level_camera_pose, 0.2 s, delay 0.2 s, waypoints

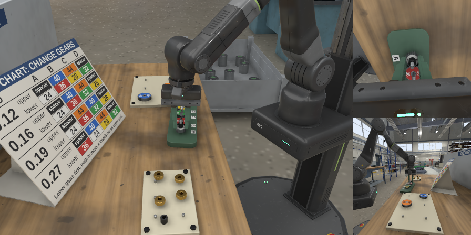R 15 482 788, 0 100 1, -100 0 6, 23. Camera 529, 0 50 86, 100 0 0
R504620447500600501400500506023

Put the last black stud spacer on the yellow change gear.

R503609439500600500400500506023
